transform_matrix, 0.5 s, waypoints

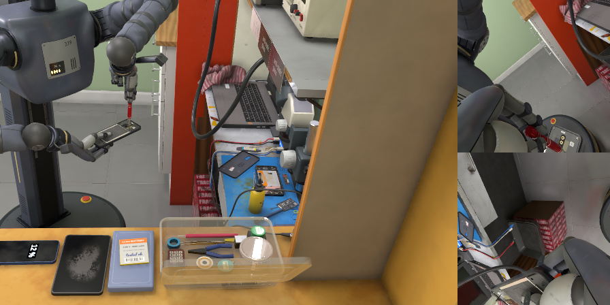R 391 -47 912, 8 99 15, 18 14 -97, 1, tips 15 37 124, 21 53 125, 4 53 125, -12 50 120, -27 49 109. L 412 16 1036, -5 5 -100, 71 -70 -7, 0, tips 15 -39 124, 24 -54 126, 6 -53 125, -10 -42 56, -22 -42 51. Camera 1371 -854 1711, -47 69 -55, 78 61 10
right matrix: 0.980 0.183 0.077 0.391 -0.103 0.136 0.985 -0.047 0.170 -0.974 0.152 0.912; gripper: 0.001; thumb: 0.015 0.037 0.124; index: 0.021 0.053 0.125; middle: 0.004 0.053 0.125; ring: -0.012 0.050 0.120; little: -0.027 0.049 0.109
left matrix: 0.704 0.708 -0.047 0.412 0.710 -0.703 0.045 0.016 -0.001 -0.065 -0.998 1.036; gripper: 0.000; thumb: 0.015 -0.039 0.124; index: 0.024 -0.054 0.126; middle: 0.006 -0.053 0.125; ring: -0.010 -0.042 0.056; little: -0.022 -0.042 0.051

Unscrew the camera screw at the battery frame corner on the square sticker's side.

right matrix: 0.980 0.184 0.076 0.390 -0.102 0.137 0.985 -0.047 0.171 -0.973 0.153 0.911; gripper: 0.000; thumb: 0.020 0.065 0.111; index: 0.019 0.031 0.114; middle: 0.004 0.047 0.123; ring: -0.011 0.047 0.119
left matrix: 0.704 0.709 -0.047 0.412 0.710 -0.702 0.046 0.016 -0.001 -0.065 -0.998 1.034; thumb: 0.016 -0.048 0.121; index: 0.022 -0.047 0.123; middle: 0.006 -0.049 0.123; ring: -0.011 -0.042 0.056; little: -0.021 -0.041 0.051
